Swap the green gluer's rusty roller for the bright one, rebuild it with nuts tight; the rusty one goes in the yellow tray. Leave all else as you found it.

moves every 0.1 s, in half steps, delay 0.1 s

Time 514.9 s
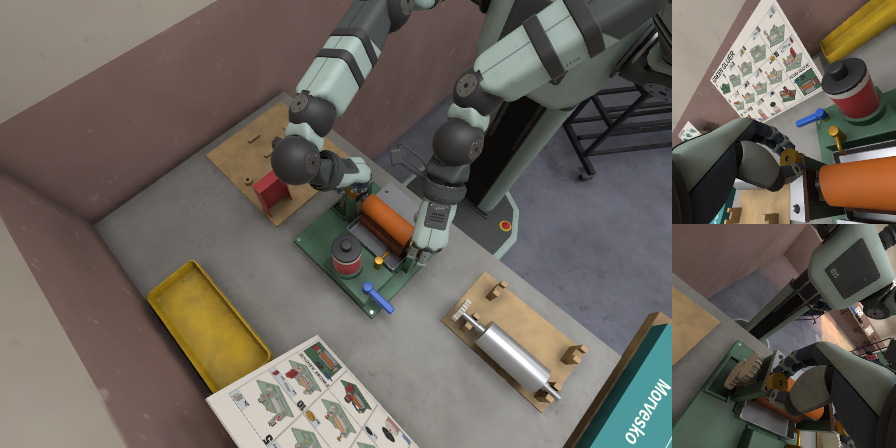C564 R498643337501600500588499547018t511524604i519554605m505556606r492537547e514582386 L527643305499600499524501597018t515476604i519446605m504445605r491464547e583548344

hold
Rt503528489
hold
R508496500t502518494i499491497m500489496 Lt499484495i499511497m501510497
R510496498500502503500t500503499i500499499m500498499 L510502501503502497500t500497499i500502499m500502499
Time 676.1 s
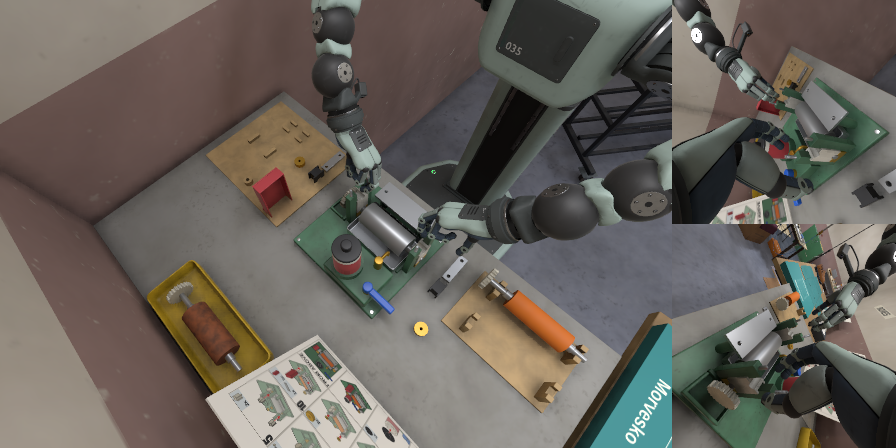C564 R502642343483597484568500427030t513518605i519560605m506561605r492534555e505553422 L540637304484597482584504446054t513494605i520427605m505428606r492466556e620549309

R461500542507500493500 L600470443514434499500
R454512547508500491500 L600484440513432498500
R451522550508500491500 L601500438514432497500e585504514
R451530550508500491500 L598518441514432497500e572514507
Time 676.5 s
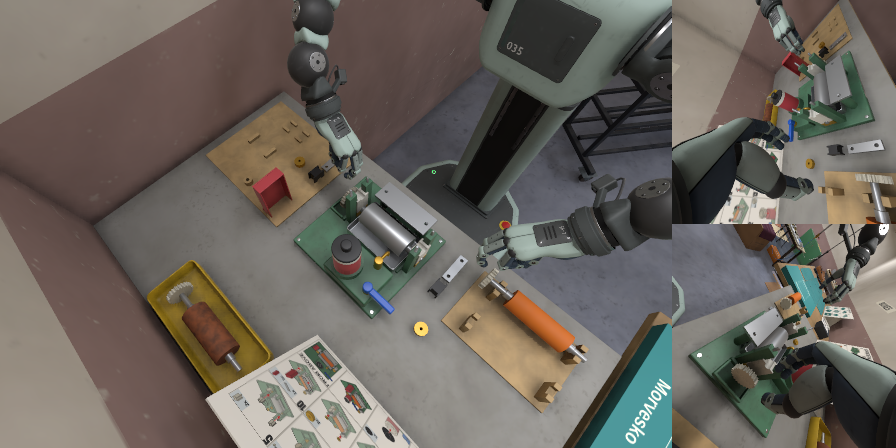C564 R494643352488599489568500427030t513518605i519560605m506561605r492534555e502555428 L562632292492599486600507494054t513494605i520427605m505428606r492466556e643545312

R452534548508500491500 L594538443513432498500e552518499
R456534544508500491500 L583560449513434498500
R462536541510500493500 L562580462513436498500
R467536535508498494500 L540584474511442500500
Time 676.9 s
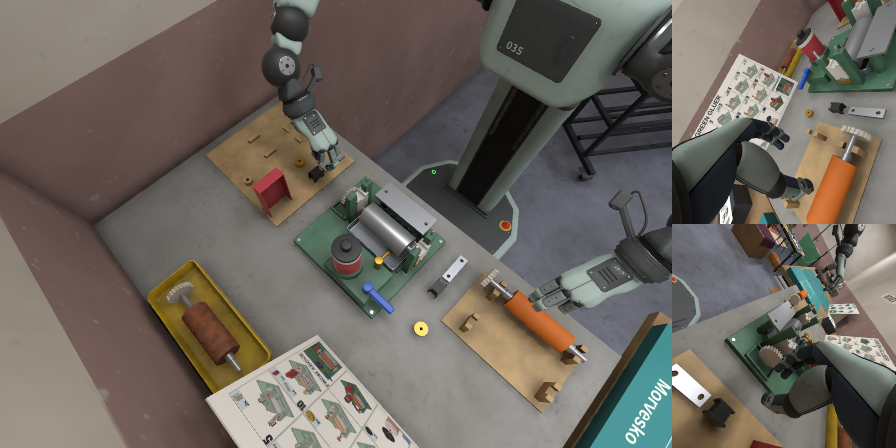C564 R484650362495600495568500427030t513518605i519560605m506561605r492534555e498561430 L581643281498600495590504544054t513494605i520427605m505428606r492466556e656549312

R473532529505500494500 L519572488508456500500
R481526521504500496500 L508552497506470500500
R491520513503500497500 L503530500
R499512507 L501516501
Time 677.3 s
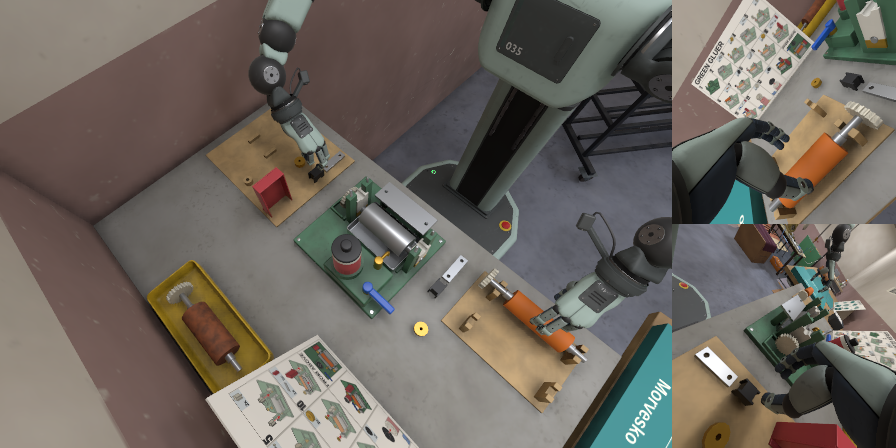C564 R479657367500600500569500427030t513518605i519560605m506561605r492534555e495567430 L585657278500600500573500569054t513494605i520427605m505428606r492466556e650554305

R500504503
R501500501 L501502501
hold
hold
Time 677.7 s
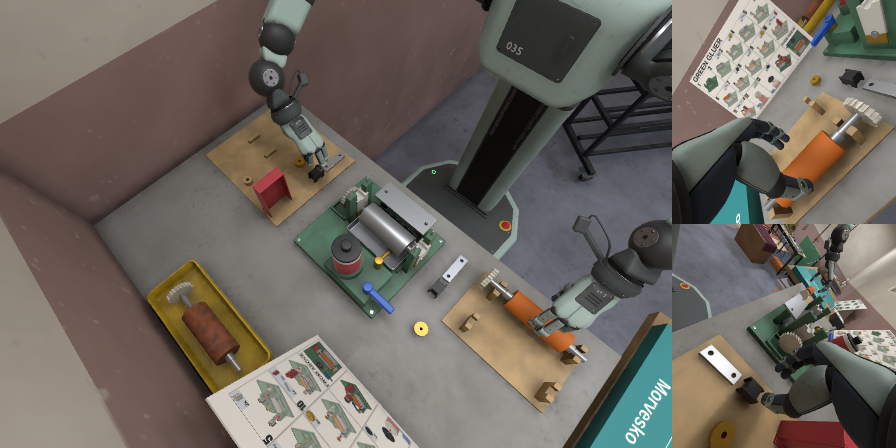C564 R478658368500600500569500427030t513518605i519560605m506561605r492534555e494568430 L585658278499600500573500568054t513494605i520427605m505428606r492466556e649556304

hold
L501510501
L500522503
L500532503
L501536501
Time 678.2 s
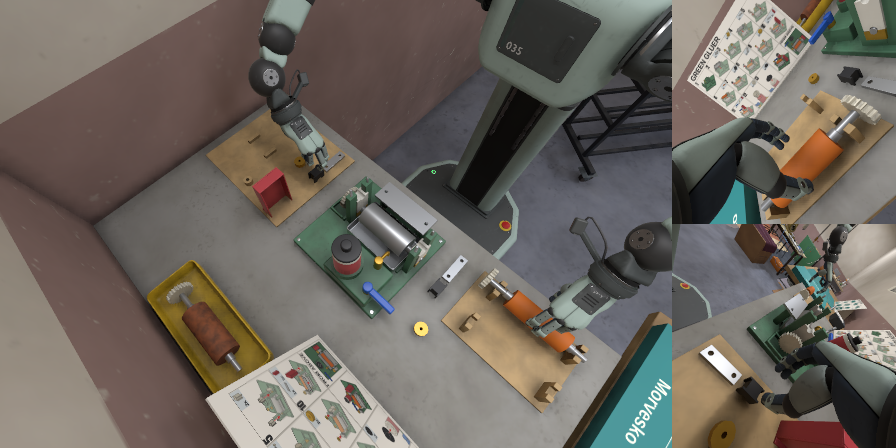C564 R478658368500600500568500427030t513518605i519560605m506561605r492534555e494568430 L585661278500600500573500568054t513494605i520427605m505428606r492466556e648558302

L503534500
L501526501500500500500
L500514503
hold
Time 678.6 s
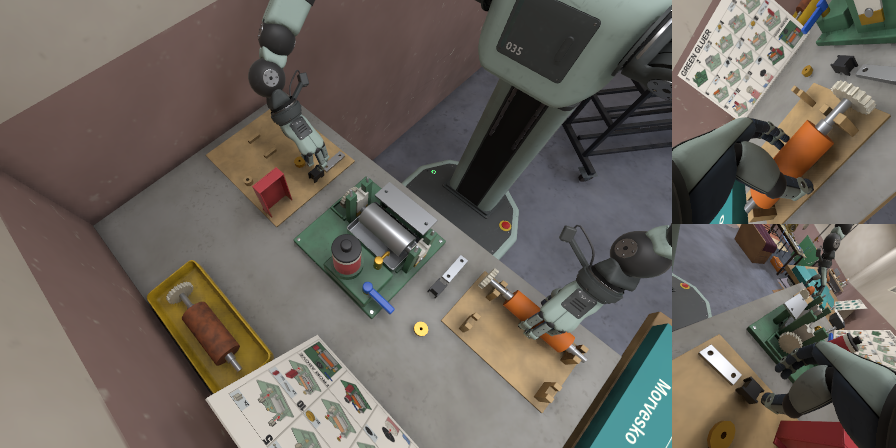C564 R478658367500600500569500427030t513518605i519560605m506561605r492534555e494568430 L585668278500600500573500568054t513494605i520427605m505428606r492466556e646563299

hold
hold
Lt500498500i500504500m500504500
Lt500496500i500505500m500505500
Li500505500m500505500
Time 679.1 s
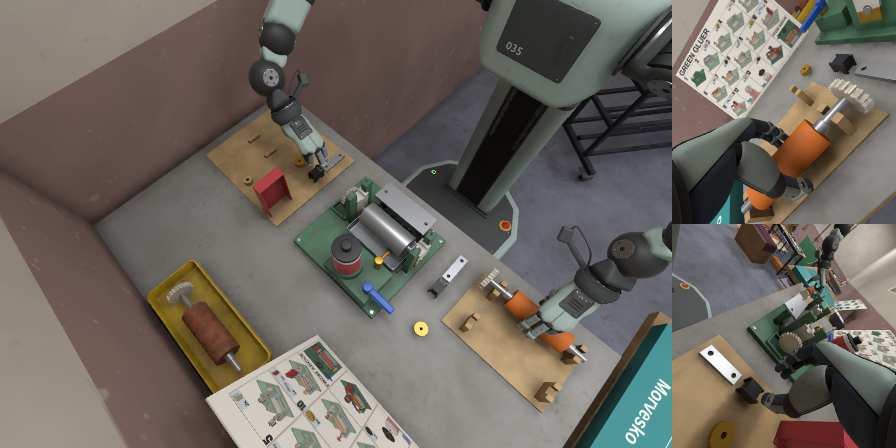C564 R478658368500600500569500427030t513518605i519560605m506561605r492534555e494568430 L585669278500600500573500568053t513494605i520428605m505429606r492466556e646563299

Lt500496500i500505500m500506500
Lt500496500i500505500m500506500
Lt499496500i500505500m500501500
Lt499496500i500499500
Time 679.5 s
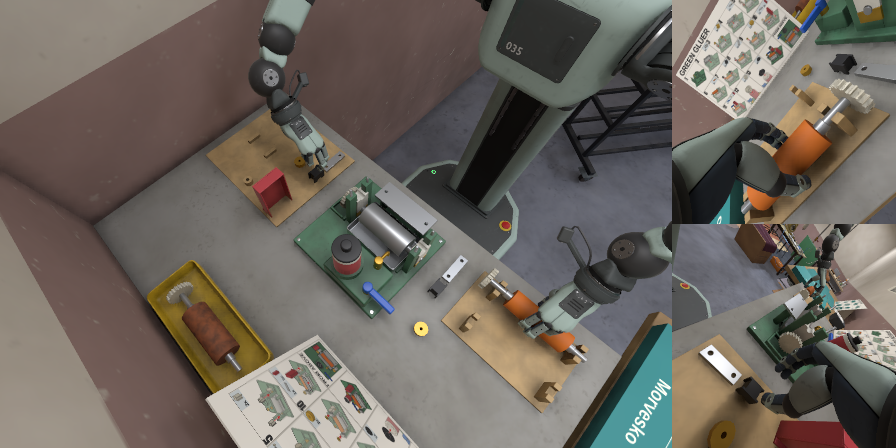C564 R478658368500600500568500427030t513518605i519560605m506561605r492534555e494568430 L585669278500600500573500568043t513490605i520434605m505434606r492466556e646563299

Lt500496500i500499500m500499499
Lt500496500
Lt500495500
Lt500495499i500503499m500503499
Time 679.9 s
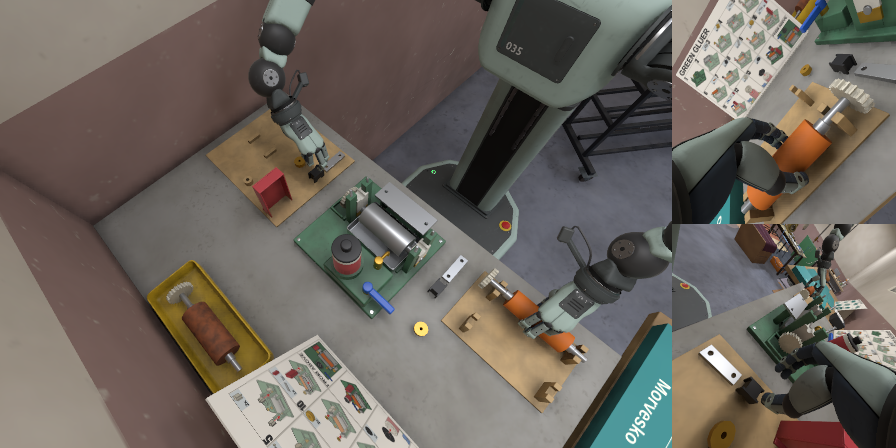C564 R478658368500600500569500427030t513518605i519560605m506561605r492534555e494568430 L585669278500600500573500568040t513486605i520433605m505433605r492466556e646563299

Lt501484496i499509499m500509498r500500498
Lt502474492i499515498m500515496
Lt503470490i499516497m500516495r500500497
L501496501t503470490i499517497m500516496
L501490501m499516495r500500498
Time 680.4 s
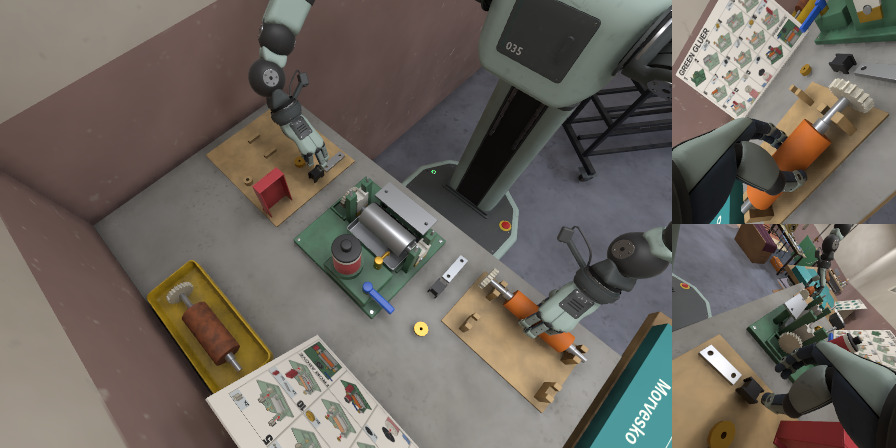C564 R478658367500600500569500427030t513518605i519560605m506561605r492534555e494568430 L585669278500600500573500568036t513483604i520435605m505434605r492466554e646563299

L501478501r500500498
L500466503r500500498e510482512
L496450507
L489428512t503469489r500500498
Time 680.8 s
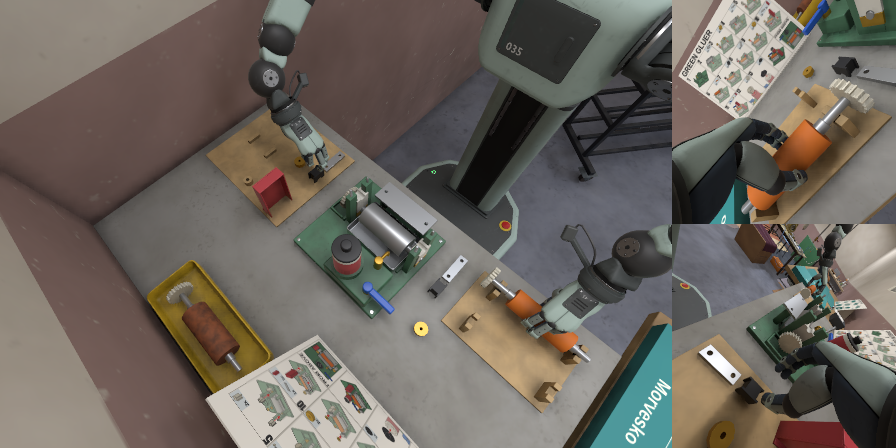C564 R478658367500600500569500427030t513518605i519560605m506561605r492534555e494568430 L585666278500600500573500568035t513483605i520435605m505435605r492466551e647561300

L470414524
L444412543
L421420558r500499498
L410432567
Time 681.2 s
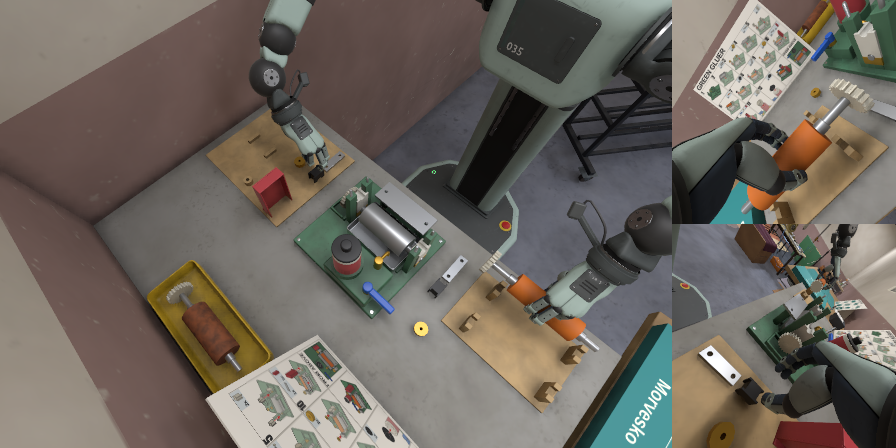C564 R479658367500600500569500427030t513518605i519560605m506561605r492534555e494568430 L578650283499600500573500568035t513483605i520435605m505435605r492466549e644549308

L405446570501500499500
L402456573
L402466573i498516496r500499499
L401474574e407492550
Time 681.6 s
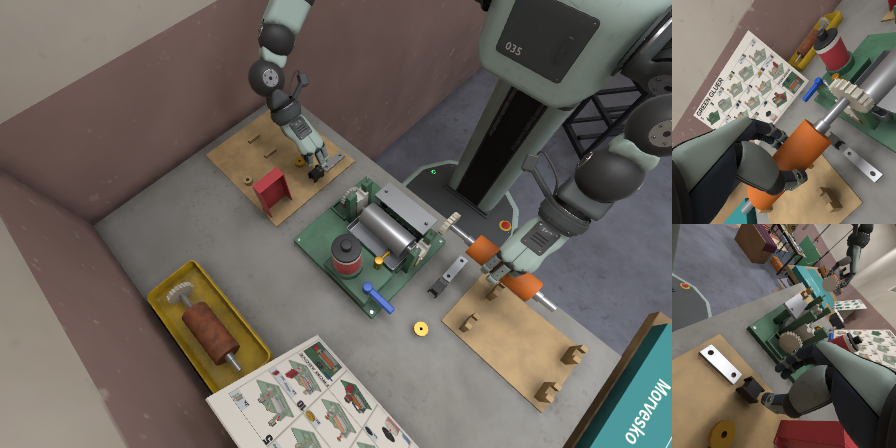C564 R478658368500600500569500427030t513518605i519560605m506561605r492534555e494568430 L557638297500600500573500568035t513483605i520435605m505435605r492465548e624538321

L400480576e407502550
L399488573e409510551
L401498572e411520551
L405508570e413532550
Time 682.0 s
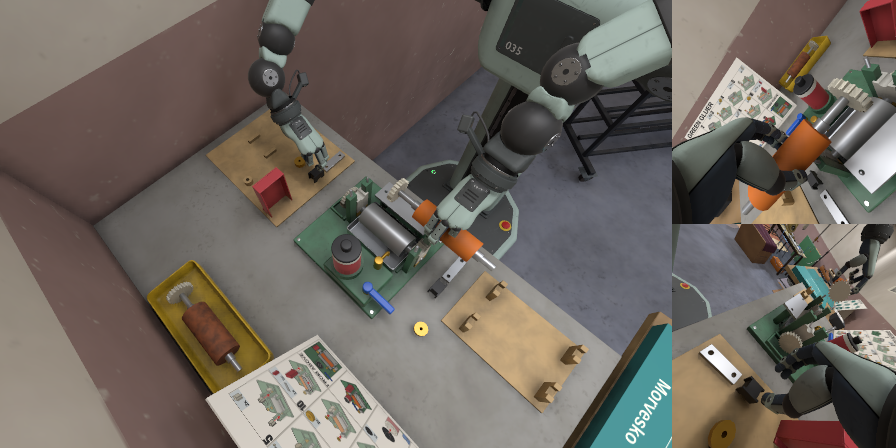C564 R478658368500600500569500427030t513518605i519560605m506561605r492534555e494568430 L534634313500600500573500569035t513483605i520435605m505435605r492464547e604537332

L421520558e422536540
L449530540e439538522
L475532521e459532509
L495522506
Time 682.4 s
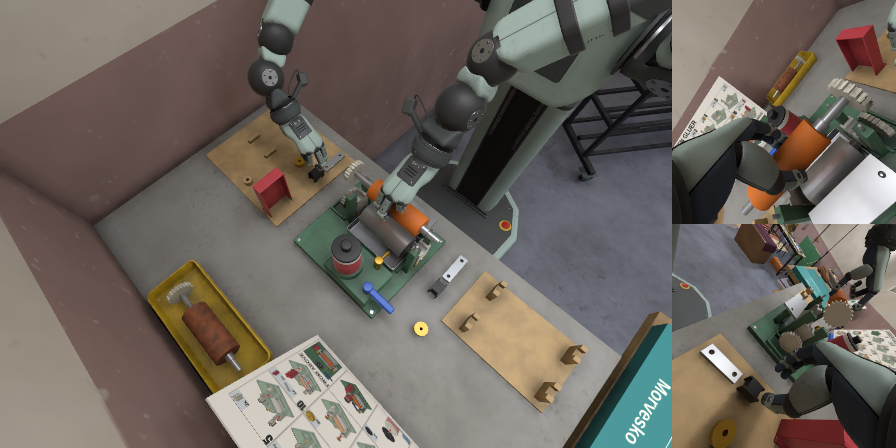C564 R478658368500600500568500427030t513518605i519560605m506561605r492534555e494568430 L517639325500600500573500569035t513483605i519435605m505435605r492464547e588544341

L501510499
L504502498
hold
L504496501
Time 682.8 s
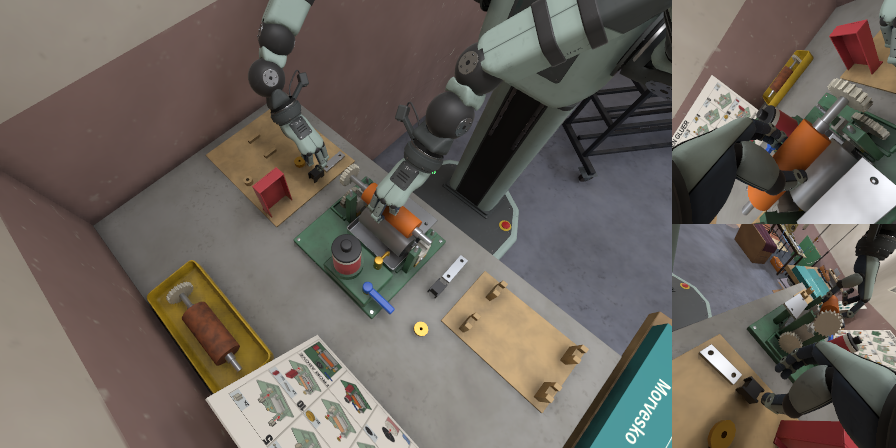C564 R478658368500600500569500427030t513518605i519560605m506561605r492534555e494568430 L515643326500600500573500569035t513483605i519435605m505435605r492464547e585547341

hold
hold
Lt502470489r500499500
hold
hold
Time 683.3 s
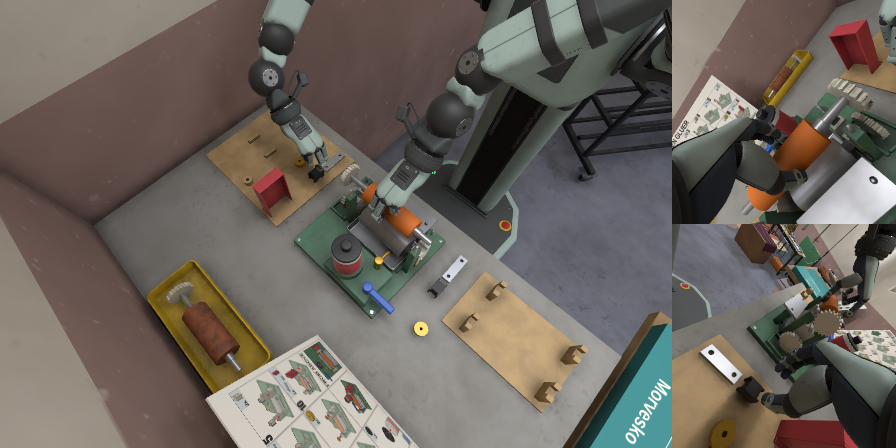C564 R478658368500600500568500427030t513518605i519560605m506561605r492534555e494568430 L516643326500600500573500568035t513483605i519435605m505435605r492464547e585547341

L504494498
hold
hold
hold
L503508500500498500500
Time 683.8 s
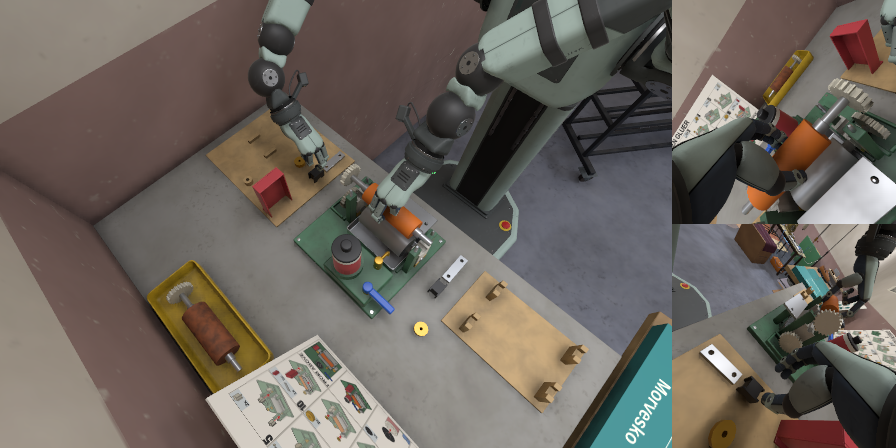C564 R478658368500600500569500427030t513518605i519560605m506561605r492534555e494568430 L516643326500600500573500568035t513483604i519435605m505435605r492464547e585546341

L503520500
L503532500500498500500
L503536500
L503532500
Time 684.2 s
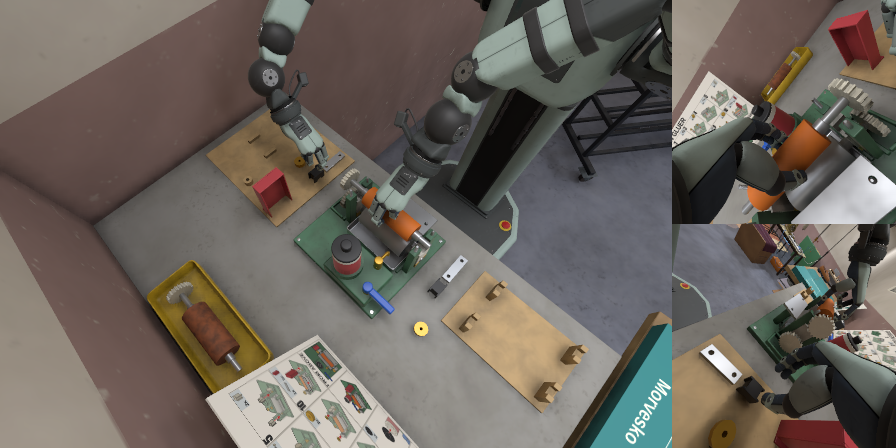C564 R478658368500600500569500427030t513518605i519560605m506561605r492534555e494568430 L516649326500600500572500569035t513483604i519435605m505435605r492464547e581551341

L503524500
L504512501
hold
hold
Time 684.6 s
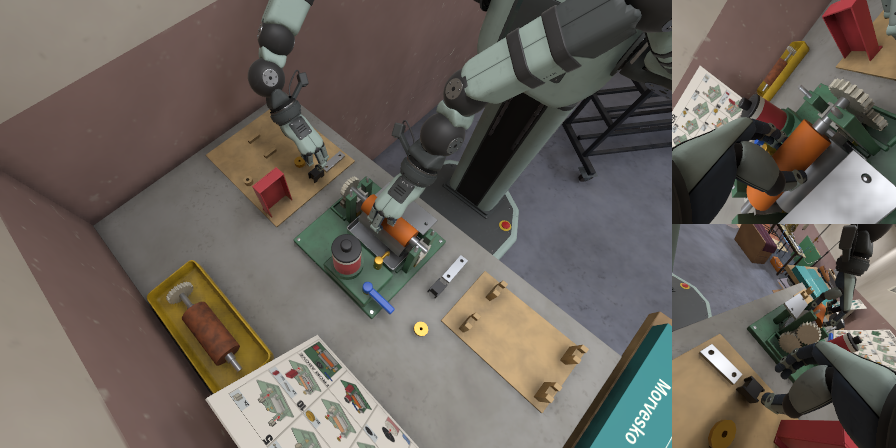C564 R478658368500600500569500427030t513518605i519560605m506561605r492534555e494568430 L516654326500600500572500570035t512483604i519435605m505435605r492464547e580553340

hold
L503502500t500484496i500508499m500508498
Lt500499500i500500501m500501500
Lt500501500i500499500m500499500
hold
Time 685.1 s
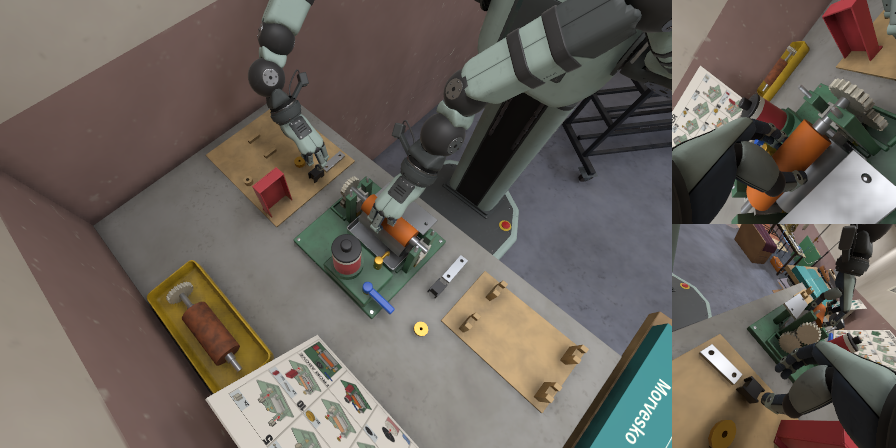C564 R478658368500600500569500427030t513518605i519560605m506561605r492534555e494568430 L516654326500600500572500570037t512484604i520435605m505435605r492464547e579553340

Li500499500m500499500
Lt500501500i500499500m500499500
Lt500504500i500495500m500495500
Lt500510500i500493500m500492500r500501504
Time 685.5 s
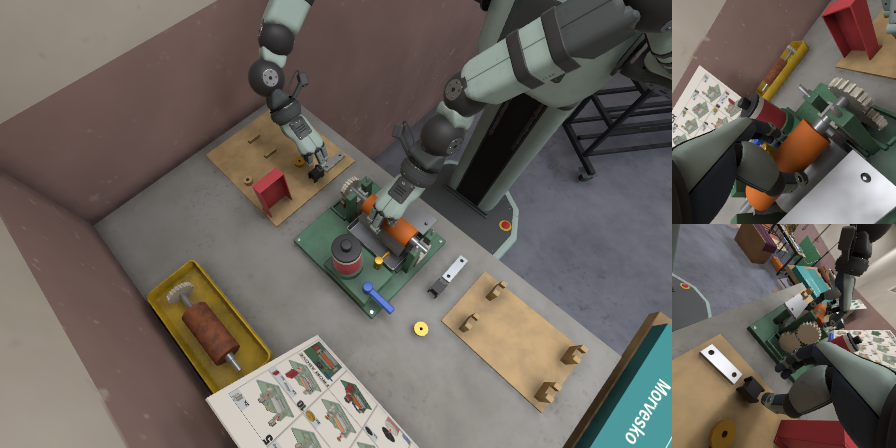C564 R478658368500600500569500427030t513518605i519560605m506561605r492534555e494568430 L516654326500600500572500569040t512486604i520433606m505433605r492464547e579553340

Lt500507500i500495500m500494500
Lt500504500i500498500m500498500r500501504
L503494500i500501500m500502500r500501504
L503484500t500499500i500502500r500501504
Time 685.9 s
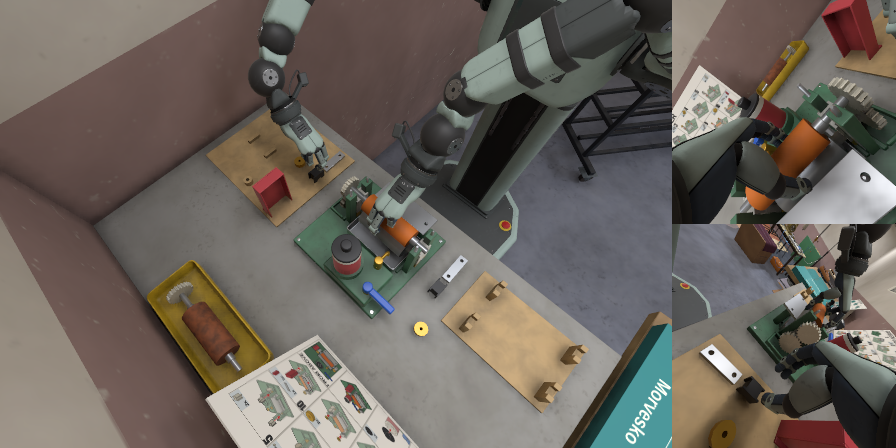C564 R478658368500600500569500427030t513518605i519560605m506561605r492534555e494568430 L516654326500600500572500569054t512493604i520427606m505426605r492465551e579553340

L503470500
L503454500r500501502
L506438500500512500500
L508426497500534500500
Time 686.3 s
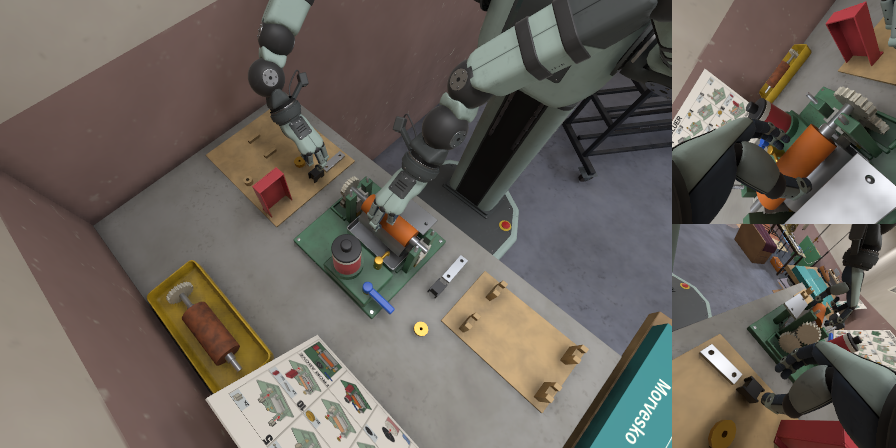C564 R478658368500600500569500427030t513518605i519560605m506561605r492534555e494568430 L516647326500600500573500569052t512493604i520429606m505428605r492466555e585547340

L512416490500554500500
L519408479500564500500
L531408466500568500500
L542416455500570500500
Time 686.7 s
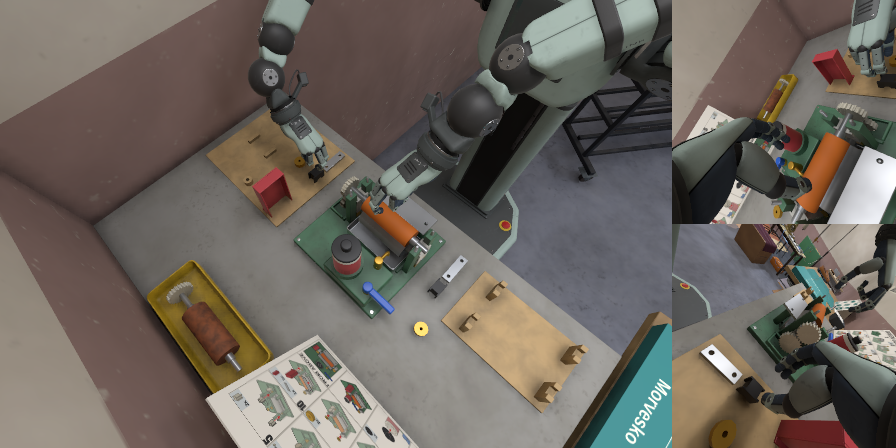C564 R478658368500600500569500427030t513518605i519560605m506561605r492534555e494568430 L518628323500600500594500534051t512493604i520429606m505428605r492466555e603538331

L553438443500570500500
L560468433499570501500
L564502428500570500500
L560536433500570500500
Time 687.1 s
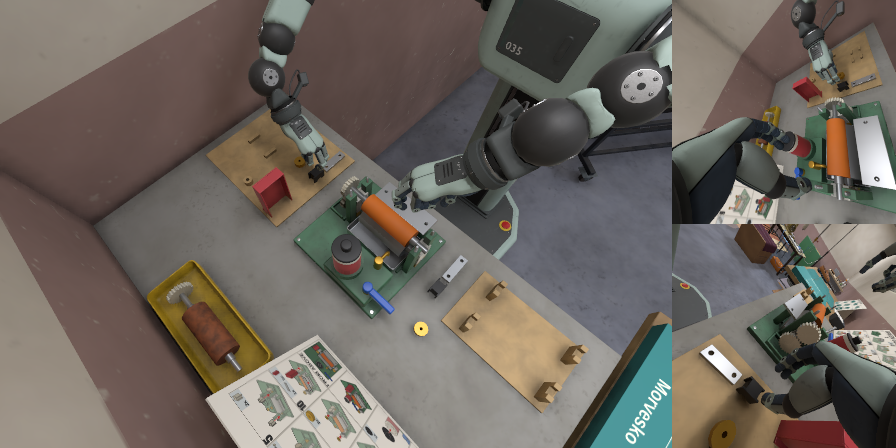C564 R478658368500600500568500427030t513518605i519560605m506561605r492534555e494568430 L528618312500600500599500489051t512493604i520429606m505428605r492466555e617539321

L550562443500570500500
L539580455499568499500
L531594466499558499500
L524606474500536500500
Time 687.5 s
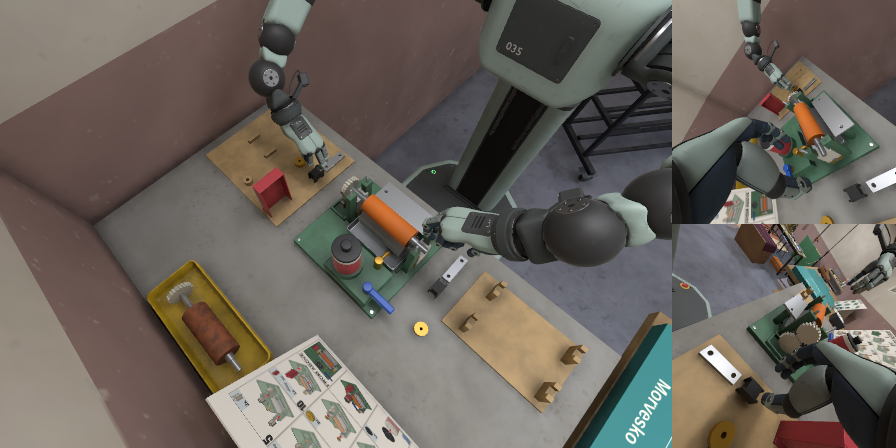C564 R478658367500600500568500427030t513518605i519560605m506561605r492534555e494568430 L539630299500600500581500441051t512493604i520429606m505428605r492466555e617550309

L519610482500516500500
L514610488
L508596494
L504574498499500501500
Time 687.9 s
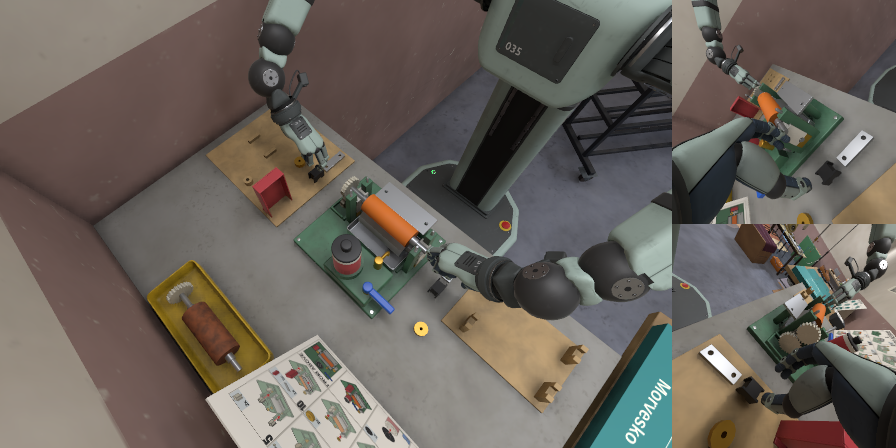C564 R478658368500600500569500427030t513518605i519560605m506561605r492534555e494568430 L543654295501600500569500428051t512493604i520429606m505428605r492466555e609564302

L501552501
L501530501
L501514501
L501506501
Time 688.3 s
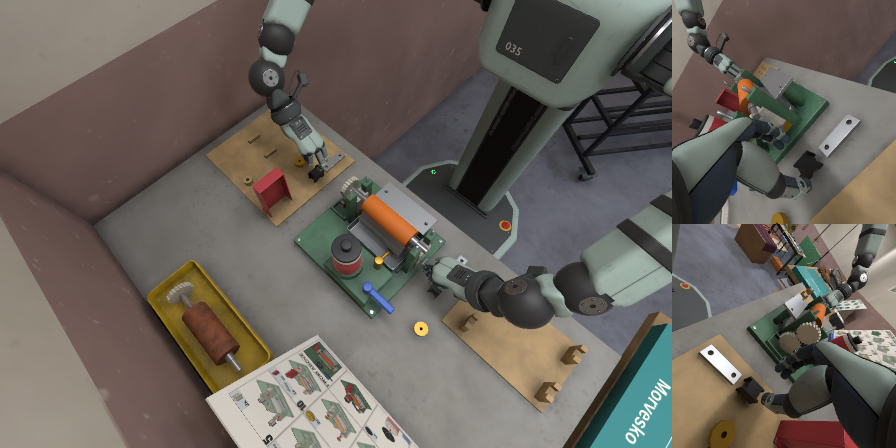C564 R478658368500600500569500427030t513518605i519560605m506561605r492534555e494568430 L544667294500600500569500427051t512493604i520429606m505428605r492466555e605572300

hold
hold
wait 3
L500498503
hold
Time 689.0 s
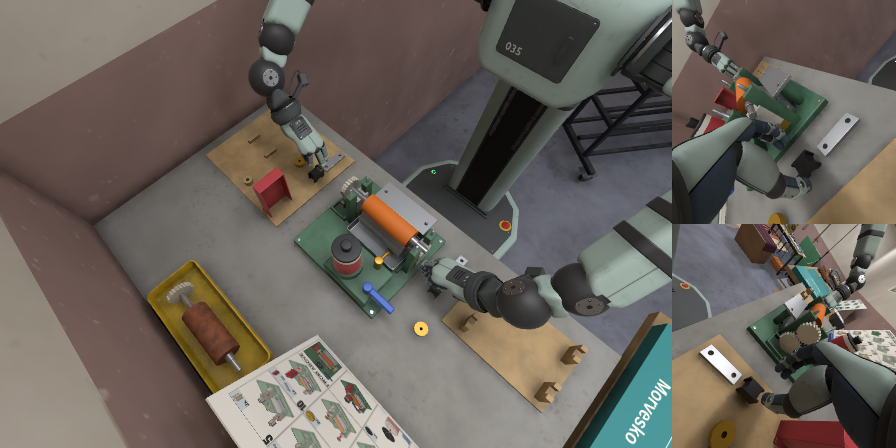C564 R478658368500600500568500427030t513518605i519560605m506561605r492534555e494568430 L544668294500600500569500428051t512493604i520429606m505428605r492466555e605572300

hold
hold
R503506503 L499504501t500497500i500503500m500503500
R503514503 L496508502t500493500i500506500m500507500
R501520501 L497510500t500490500i500509500m500510500
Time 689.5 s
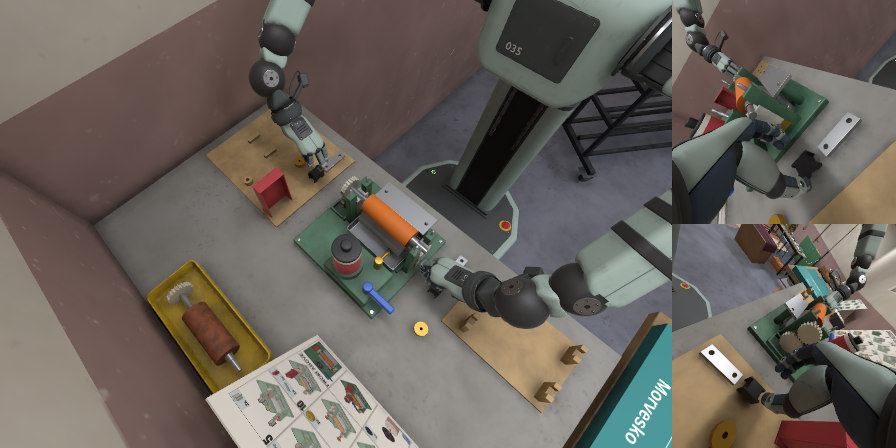C564 R479660368500600500569500427030t513518605i519560605m506561605r492534555e494569429 L543668294500600500569500428046t512490605i520431606m505431605r492466555e604573300

R501524501 L500512500t500497500i500501500m500502500
R503528500 L501514501t501487498i500506499m500506499r500500498
R503530500 L503514503t500499500i500503500m500502500r499500500
R504528501 L503514503i500502500m500501500r500500501
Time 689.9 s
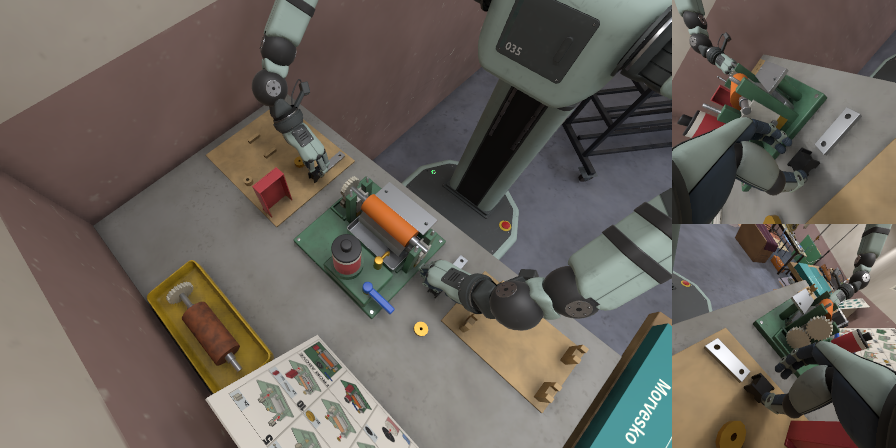C564 R478665368500600500568500427030t513518605i519560605m506561605r492534555e493571428 L542671294500600500569500428031t513481604i520437605m505437605r492466554e604575299

R501526501 L501514501t501490498i499507499m500506499r500499500
R501522501 L501510501t500500501i500501500m500501500r500500501
R501516501 L501508501t501493499i500504499m500504499r500500499
Lt499505501i501498501m501498501r500500501
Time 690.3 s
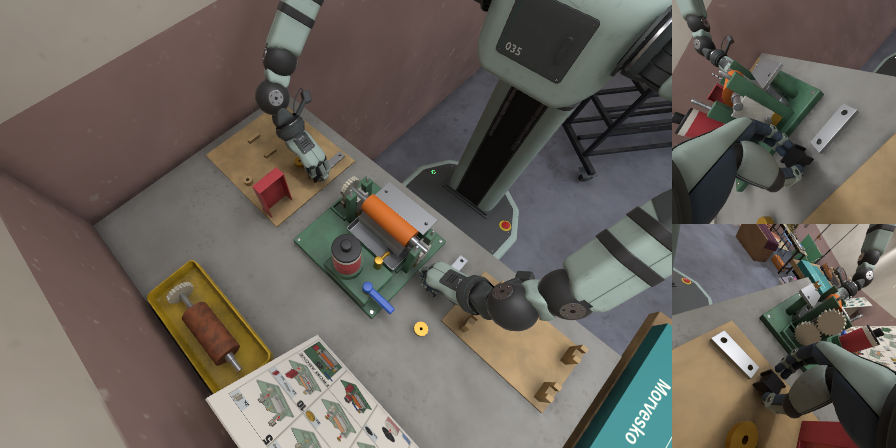C564 R478671368500600500568500427030t513518605i519560605m506561605r492534555e492576426 L542674294500600500569500427024t513478604i519441605m505441605r492466555e603577299

R503500500 Lt500504500
Lm500498501
Li500499500
Rt500502500i500499500m500498500 Lt500498500i500504500m500502500
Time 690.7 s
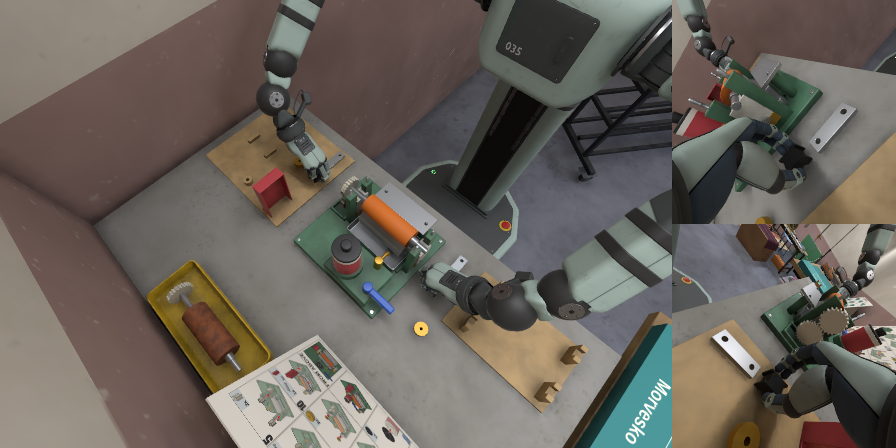C564 R478672368500600500568500427030t513518605i519560605m506561605r492534555e492576426 L542674294500600500569500427029t513482604i520440606m505439606r492466556e603577299

Rt500505500i500496500m500495500 Lt500495500i500507500m500506500
Rt500505500
Rt500505500i500496500m500495500 Lt500496500i500507499m500506499
Rt500504500i500495500m500495500 Lt500501500i500502499m500506499
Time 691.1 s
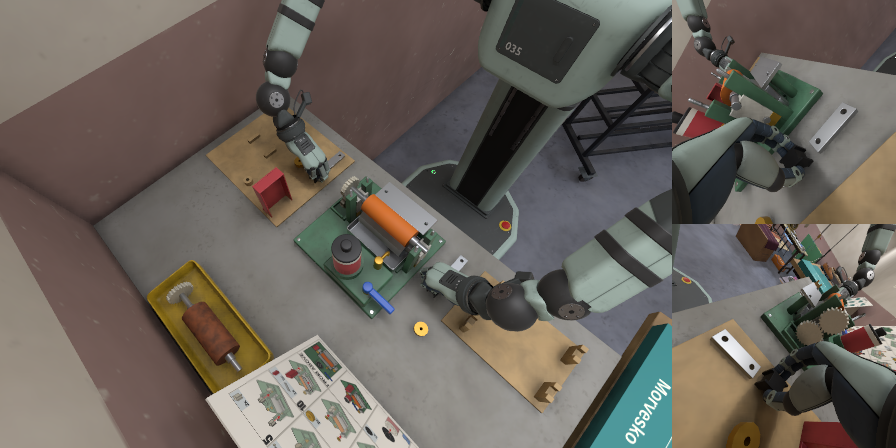C564 R478672368500600500568500427022t513522605i519557605m506556605r492534555e492576426 L542674294500600500569500427020t513478604i520445606m505444606r492466556e603577299

Rt500499500m500499500 Lt500499500i499502500m500501500
Rt500503499i500499500m500498499 Lt501492498i499504499m500502499r500500499
Rt500510497i500498499m499496498r500500499 Lt501484496i499507498m500504498r500500497
Rt501517495i499495498m499493497r500500497 Lt502481494i499509497m500507497
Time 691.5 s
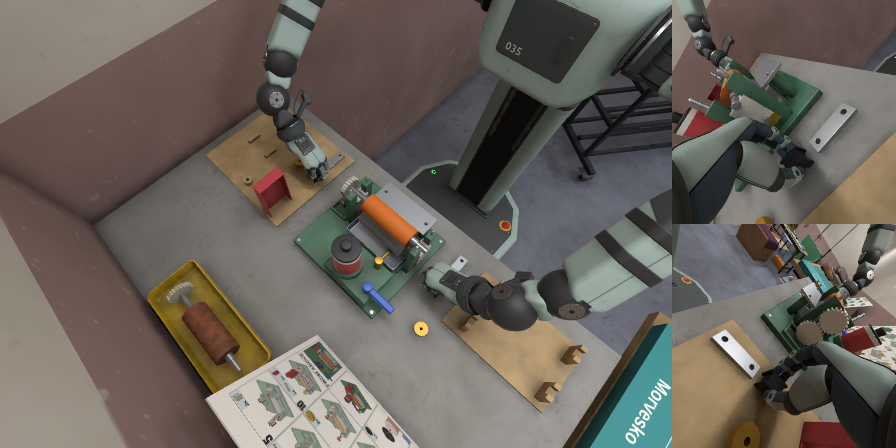C564 R478672368500600500568500427020t513522605i520555606m506555605r492534555e492576426 L542674294500600500569500427019t513478604i520447606m505446605r492466555e603577299

Rt501518495i499493498m499492497
Ri499492498 Li498510497m499508497r500500498
R503488503r500500498 L504490501r500500498
R503476503r500500498 L504478501r500500498e513494495
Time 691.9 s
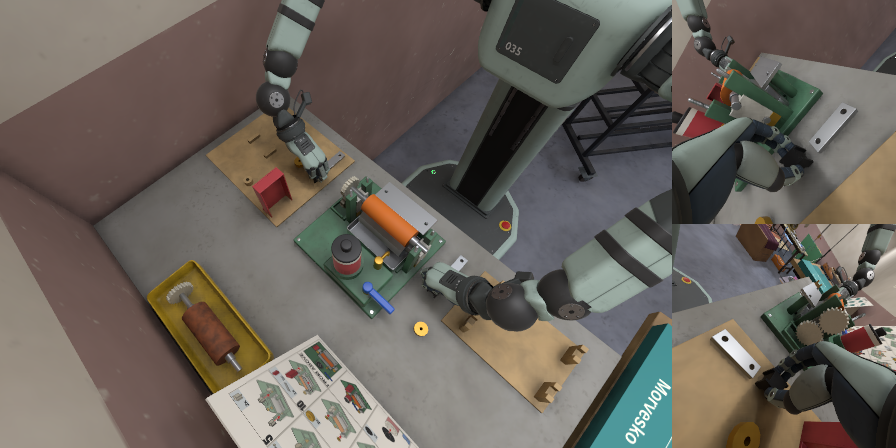C564 R478671368500600500568500427017t513525604i519555605m505554605r492534552e492576426 L542674294500600500569500427017t513477604i520447606m505446605r492466552e603577299

R503460500r500500498 L501464501e513486498
R507446495 L500452503r500500498e509474505
R515424487r500501498 L499434507
R525410476e519454509 L496418513
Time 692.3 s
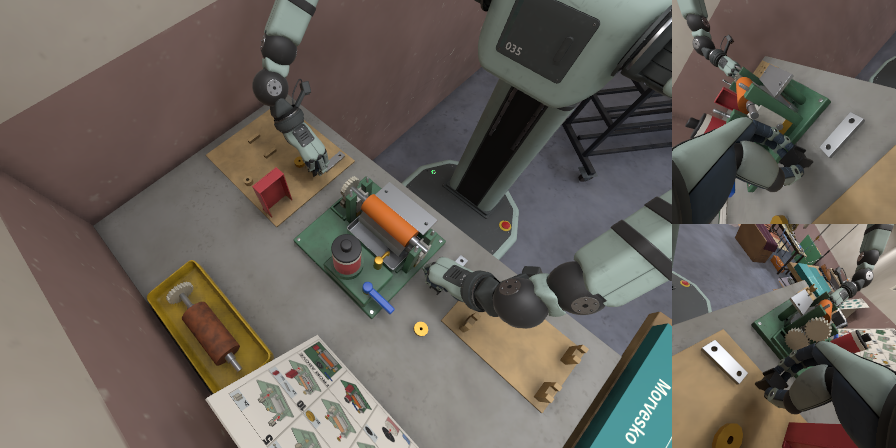C564 R479662367500600500568500427017t513525604i519555605m505554605r492534550e493571428 L542666295500600500569500428017t513477604i520447606m505447605r492466550e606573299

R538406462 L489408520t501483495r500499498
R549414450i499492497r500501498 L485406527
R559426440 L479412535
R564440431 L473424541
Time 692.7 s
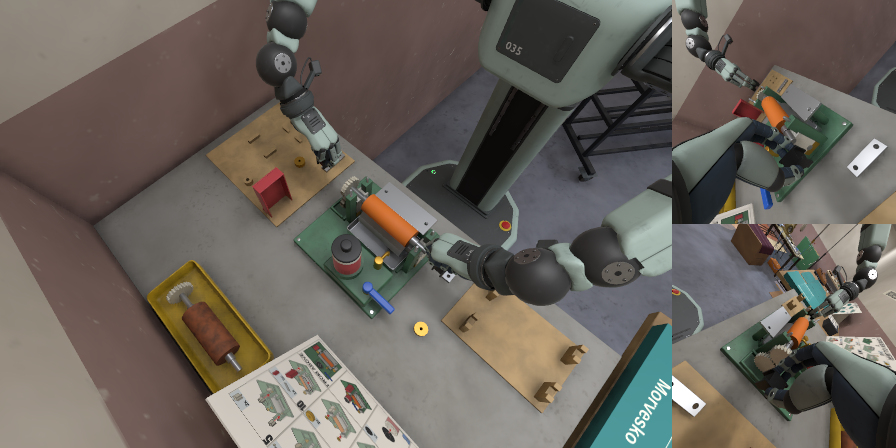C564 R488643358499600500569500427017t513525604i519555605m505554605r491535548e499560429 L539646299500600500569500428017t512477604i520447606m505447605r492465548e609561304

R565460430 L473446541t502483495r500499499
R563478435499500499500 L475470539
R548502452 L483498528
R530518471 L491516519
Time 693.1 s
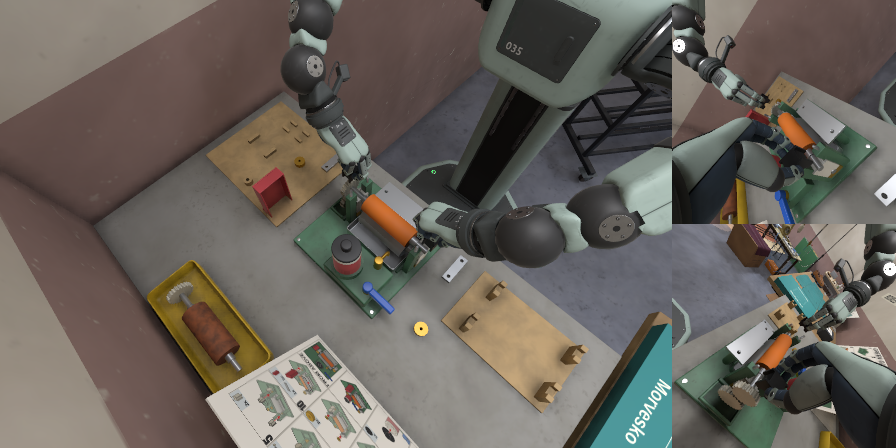C564 R501636343500600500569500427017t513525604i519555605m505554605r491535547e504555421 L533636307500600500569500428017t512477604i520448606m505447605r492464547e608554309

R514522488 L496522510
R504518498 L499516504
R503510503 L501510501
R503504503
